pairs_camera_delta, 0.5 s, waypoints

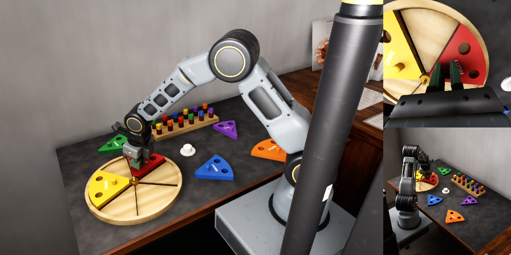R -180 116 906, -16 77 62, 42 -52 74, 15. Base. Camera 621, -3 -85 -53

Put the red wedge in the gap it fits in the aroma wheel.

position x=+0 y=+0 z=+2 rotation rx=-1.5 ry=+0.0 rz=+0.1 grip=-15 | base forward=+0 left=+0 turn_left=+0.0
